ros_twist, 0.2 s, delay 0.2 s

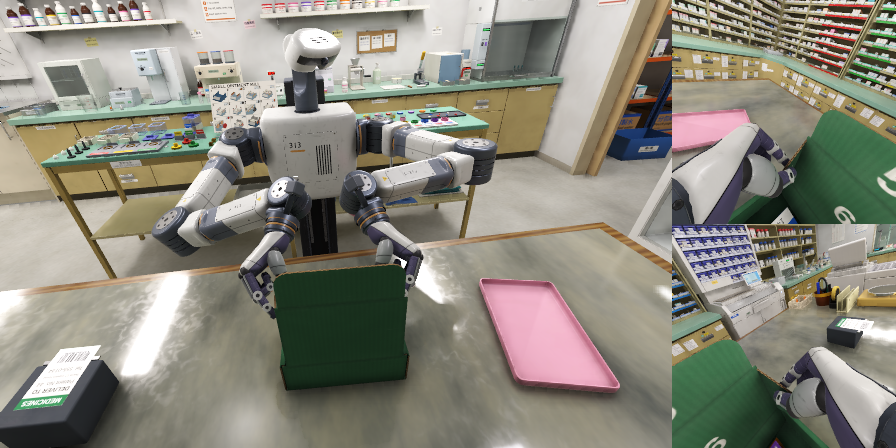R 663 -93 173, 72 29 -63, 40 -92 2, 0, tips 16 42 124, 16 56 126, 6 45 63, -10 43 56, -22 42 51. L 669 110 174, 71 -31 -63, -42 -91 -2, 0, tips 19 -39 124, 16 -56 126, 7 -45 63, -10 -42 56, -22 -42 51. Base. Camera 1041 -15 569, -84 7 -53, 12 99 -5

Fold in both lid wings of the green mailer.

right_twist: {linear: {x: -0.052, y: -0.004, z: -0.059}, angular: {x: 0.01, y: -0.65, z: 0.02}}
right_gripper: {position: 0.000}
right_thumb: {thumb_x: -0.006, thumb_y: 0.003, thumb_z: -0.001}
right_index: {index_x: 0.000, index_y: 0.000, index_z: 0.000}
right_middle: {middle_x: 0.000, middle_y: 0.000, middle_z: 0.000}
right_ring: {ring_x: 0.000, ring_y: 0.000, ring_z: 0.000}
right_little: {little_x: 0.000, little_y: 0.000, little_z: 0.000}
left_twist: {linear: {x: -0.054, y: 0.006, z: -0.060}, angular: {x: 0.02, y: -0.68, z: -0.02}}
left_gripper: {position: 0.000}
left_thumb: {thumb_x: -0.007, thumb_y: 0.002, thumb_z: -0.004}
left_index: {index_x: 0.000, index_y: 0.005, index_z: -0.003}
left_middle: {middle_x: 0.000, middle_y: 0.000, middle_z: 0.000}
left_ring: {ring_x: 0.000, ring_y: 0.000, ring_z: 0.000}
left_little: {little_x: 0.000, little_y: 0.000, little_z: 0.000}
cmd_vel: {linear: {x: 0.000, y: 0.000}, angular: {z: 0.00}}
